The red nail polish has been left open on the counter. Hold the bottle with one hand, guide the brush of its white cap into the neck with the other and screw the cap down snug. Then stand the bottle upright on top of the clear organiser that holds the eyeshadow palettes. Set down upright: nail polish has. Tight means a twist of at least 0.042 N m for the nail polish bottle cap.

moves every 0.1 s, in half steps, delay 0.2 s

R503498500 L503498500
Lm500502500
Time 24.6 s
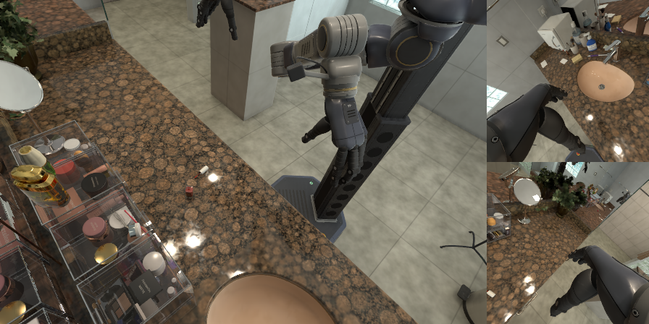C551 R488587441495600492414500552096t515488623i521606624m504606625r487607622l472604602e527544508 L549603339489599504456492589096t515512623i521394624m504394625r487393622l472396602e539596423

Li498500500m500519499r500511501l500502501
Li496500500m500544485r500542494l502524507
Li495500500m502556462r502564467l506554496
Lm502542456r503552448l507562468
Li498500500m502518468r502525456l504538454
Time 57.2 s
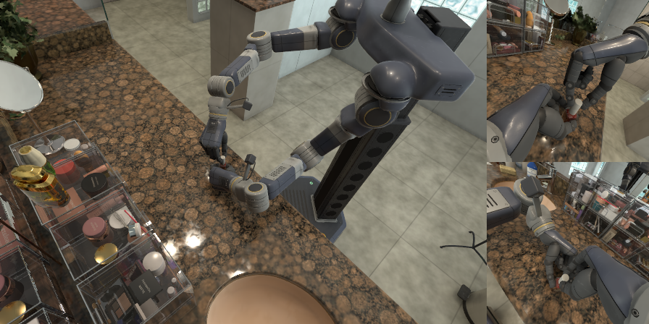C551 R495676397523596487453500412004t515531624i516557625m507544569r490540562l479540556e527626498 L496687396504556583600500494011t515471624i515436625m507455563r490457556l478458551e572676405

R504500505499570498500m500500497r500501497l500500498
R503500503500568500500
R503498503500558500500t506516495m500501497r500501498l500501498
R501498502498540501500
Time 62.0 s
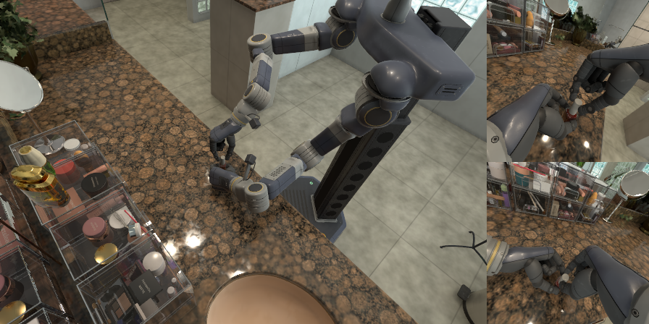C551 R495676397504596474402500482006t515531625i516560626m506543574r490540566l478540559e527628495 L496687396504556583600500495011t515471624i515436625m507455563r490457556l478458551e572676404

Rt501511497i501490496m500500499r500500499l500500499
Rt502520494i503484493m500500497r500500497l500500497
R503498500500502500500t502524492i504479491l501500497
R503498500500516500500m500500497r500500497
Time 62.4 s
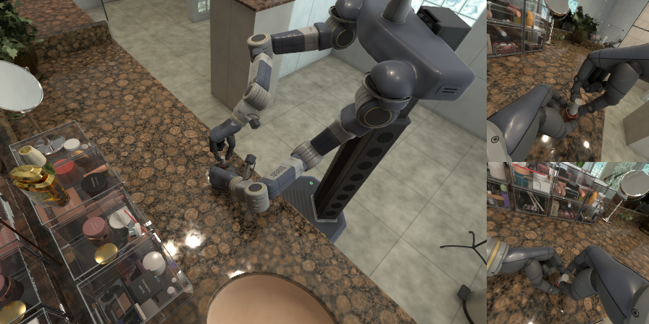C551 R495676397504596474402500482004t515531624i516557626m506543574r490540566l478540559e527628495 L496687396504556583600500494011t515471624i515436625m507455563r490457556l478458551e572676404

R501498502500532500500m500500497r500500497l501501498e500494469
R501500502500546500500t504522492i504479491m500500497l500500498
R504500502500554500500m500500497r500500497l500500498
R504500502502558499500t506522492m500500497r500500497l500500498e511496437
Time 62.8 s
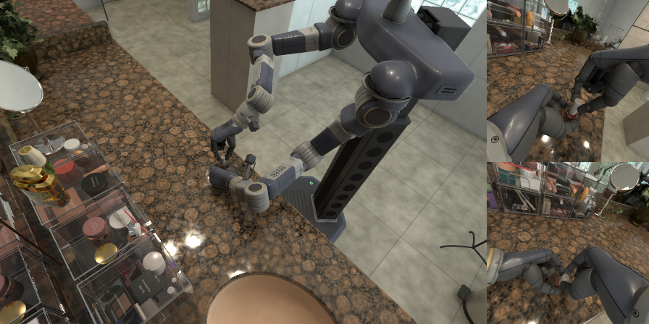C551 R495676397500596473400500499003t513532624i516557626m506544570r490540562l479540555e528627492 L496687396504556583600500494011t515471624i515436625m507455563r490457556l478458551e572676404

R504500502502558499500
R504500502501552502500t509521493m500500497r499501497l500501498
R504500502501540502500
R503500503500522500500
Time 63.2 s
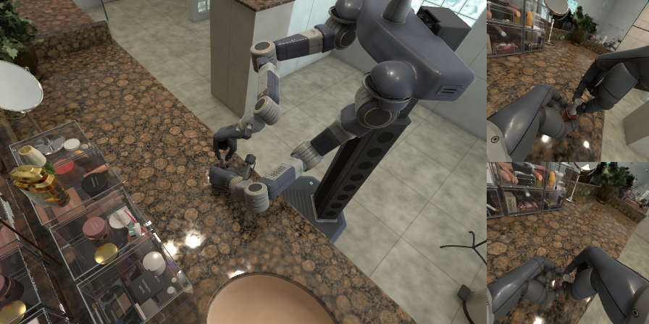C551 R496676397490596476408501540001t509534623i516557626m506544566r491540559l479540553e530627479 L496687396505556583600500494011t515471624i515436625m507455563r490457556l478458551e572676404

R503500503500508500500t513521493m500501498r500501499l500501499
hold
hold
Rt511516495i502485494r500501499
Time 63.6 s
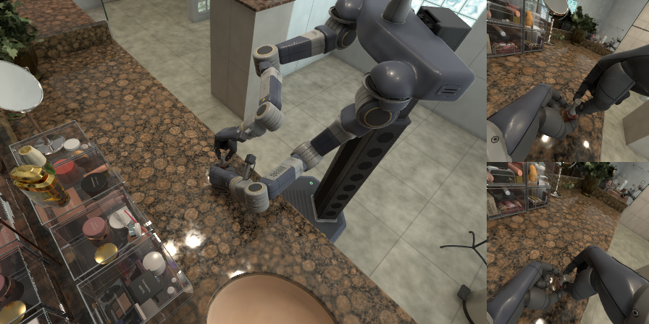C551 R496676397486596478415500553001t509534623i517556626m506544564r490541557l478541552e532627473 L496687396505556583600500494011t515471624i515436625m507455563r490457556l478458551e572676405

Rt504505499i500495498r499500500 Lt504471490
Rt500499500i500501500m500500501r500499500
Rt500498500i499502500
Rt501497500i500503500
Rt501496500i500504500
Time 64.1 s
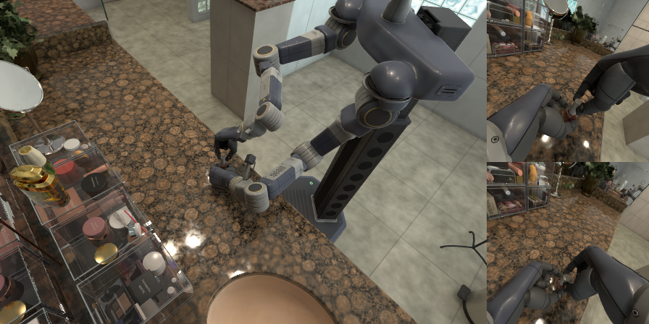C551 R496676397486597478415500553004t508532623i517558626m506545564r490541556l478542551e532627473 L496687396505556583600500494011t516471624i515436625m507455563r490457556l478458551e572676404

R501498502t504487500i499515499m500500502r500499502l500499501
Rt505488501m500499507r500499506l501497503
Rt505493501m500500506r500499505l501498504 Lt502470488
Ri499503500m500500506l500500505
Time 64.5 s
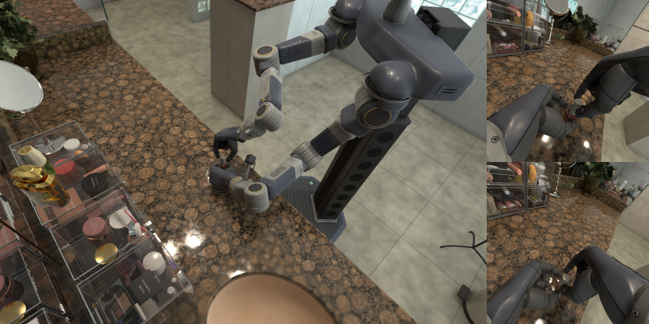C551 R496676398486597478415500553017t510524623i516567625m506545565r490540557l478541552e532627473 L496687396504556583600500494011t517472625i515436625m507455563r490457556l478458551e572676404

Rm500500504r500500502l500500504
R503490503t501500500r500500502l500500504
R504478505t501500500m500499502r500500502l501499503
R506462511r500500502
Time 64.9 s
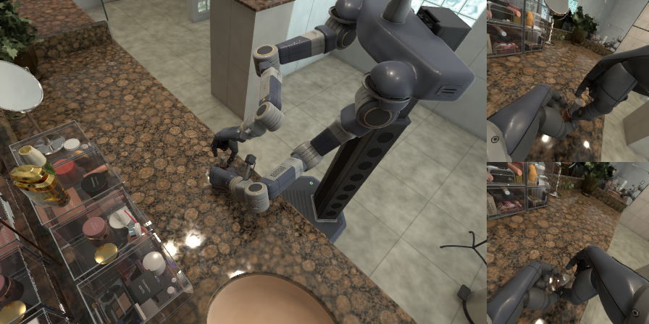C551 R496675398486597478415500553024t514520624i515574625m506544573r490540562l478540557e532627473 L496687396504556583600500494011t516471624i515436625m507455563r490457556l478458551e572676404

R511452520498496501500m500500501r500500502e486478524 L503500503
R515446534491476505500e476486569 L504490502
R519446546484456508500r500501501e473496615 L503474500
R525454559479448506500e483508640 L500448497500498500500
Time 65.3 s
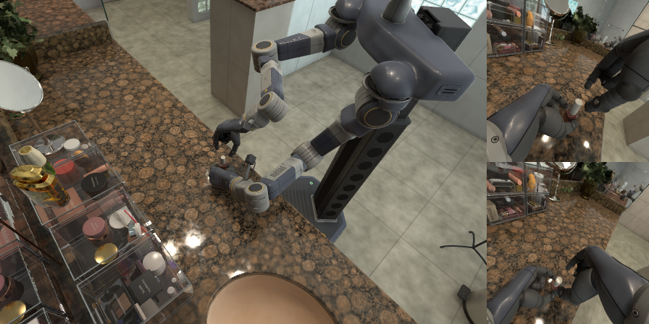C551 R497667400486596476413500550023t515520624i515574625m506543574r490540565l479539560e530624475 L496687396504556583600500495011t516471624i515436625m507455563r490457556l478458551e572676405

R529464567478446505500e500518652 L501426489500494500500
R533472569477444503500e521528658 L503408475500484500500
R536478569476444502500e542534656 L501396458500476500500
R534484570475444497500e561534651 L501390438500472500500e453478471
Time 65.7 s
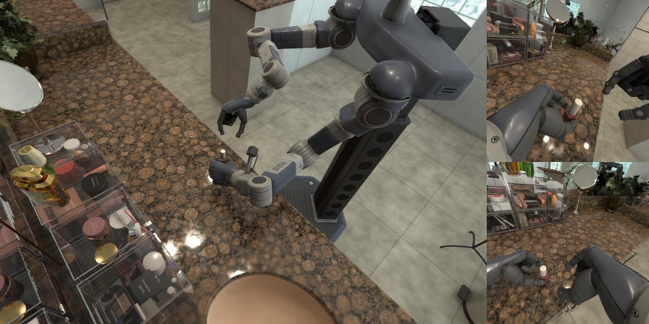C551 R502658412495590457401500513023t515520624i515574625m506544574r490540566l479539560e527625504 L496675394502556583600500498011t516471624i515436625m507455563r490457556l478458551e568674405

R531490570476444496500 L498392422500470500500e458482442
R528492570478446495500 L495400406500468500500e463482419
R527494565480450491500 L491408394500468500500e468478407
R523498556481456490500 L486420388500466500500e469466412
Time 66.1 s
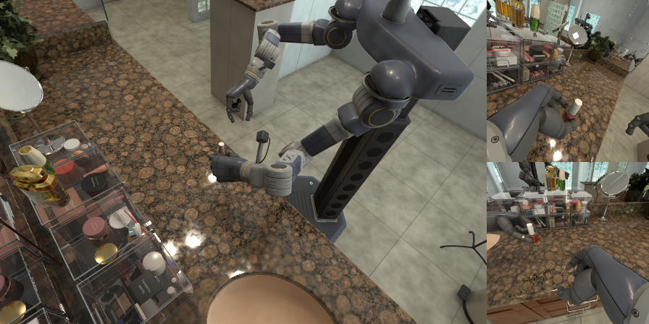C551 R510654427517581444404500471023t515520624i515574625m506544574r490540566l479539560e539632536 L494651379483556581598500520011t516471624i515436625m507455563r490457556l478458551e559670398

R518500547485462491500 L482430383501466502500e462456428
R513500535489470493500 L477438380501466502500
R511500522493480495500 L471446376500466500500
R506500511 L467454374500466500500
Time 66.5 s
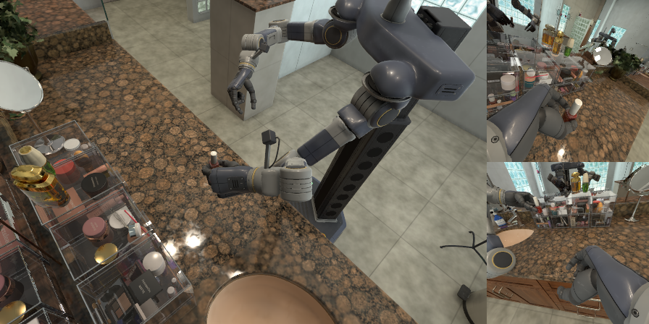C551 R516653438539572443418500443023t515520624i515574625m506544574r490540566l479539560e552635550 L490634354464556574590500544011t516471624i515436625m507455563r490457556l478458551e551663379

L465462374498466501500
L459474376498466501500
L453482379498468501500
L446492386500468500500t502471489
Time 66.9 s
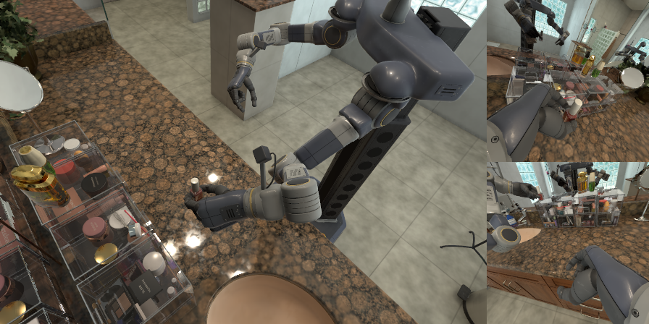C551 R516653440544570444421500439023t515520624i515574625m506544574r490540566l479539560e555638550 L482625326447556563576500565011t516471624i515436625m507455563r490457556l478458551e545651366

L444502396500470500500
L445512411498474501500
L449518425498480501500
R504498502 L456526443498488501500
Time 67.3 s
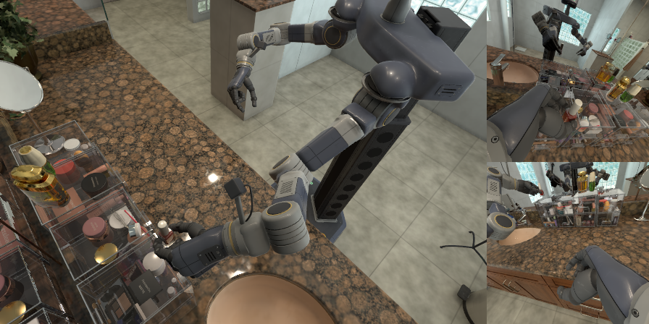C551 R516654440544571444421500439023t515520624i515574625m506544574r490540566l479539560e555638550 L469624301434556550560499580011t515471624i515436625m507455563r490457556l478458551e543640356

L464528459
L478526479
L488520494
L494512502
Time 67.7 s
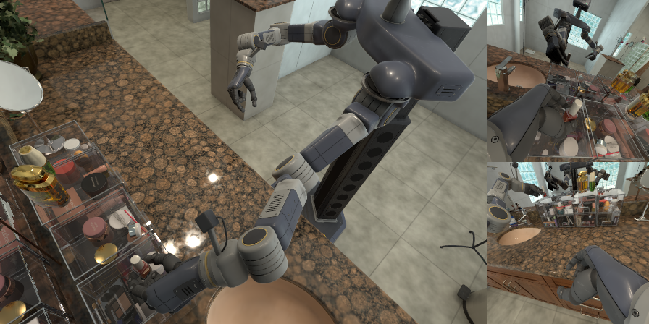C551 R517653440544571444421500439023t515520624i515574625m506544574r490540566l479539560e555638550 L461629288431556546555500584011t515471624i515436625m507455563r490457556l478458551e544633350

hold
hold
hold
L503502503
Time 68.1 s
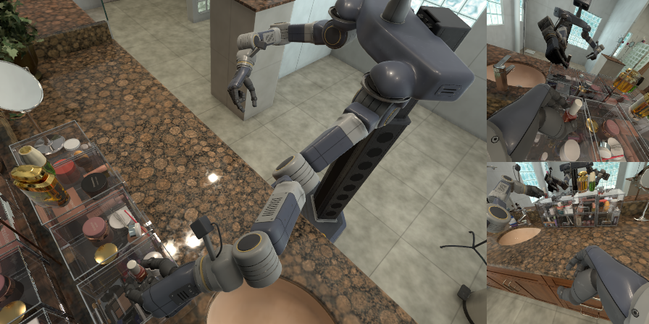C551 R517653440544571444421500439023t515520624i515574625m506544574r490540566l479539560e555638550 L459632288431556545555500584011t515471624i515436625m507455563r490457556l478458551e544633350

L503504503
L503506503
L503508503
L503508503
L503508503
